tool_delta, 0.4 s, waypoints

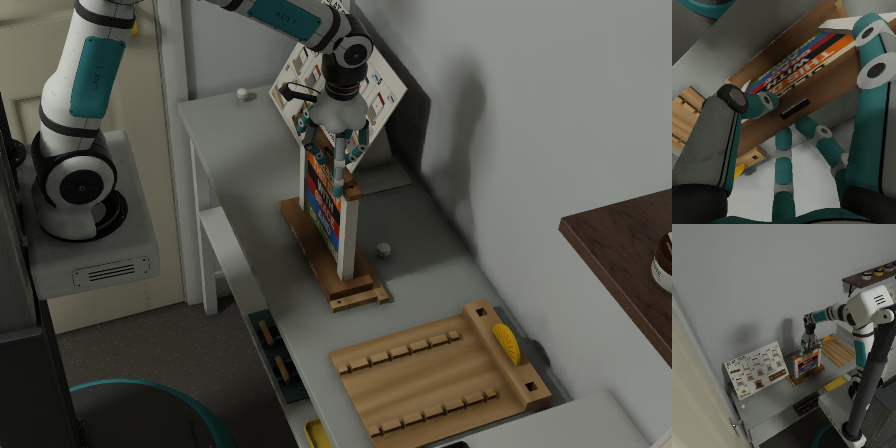R 41 1096 1343, -5 100 5, 92 3 38, 25, tips 0 -23 147, 89 -29 145, 12 16 146, -12 16 146, -89 -29 145. Base. Camera 1360, 3 69 73, 100 -4 0

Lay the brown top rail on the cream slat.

R499500510500500500485t500519489i500500500m504487495r496487496l499500500 B500500500
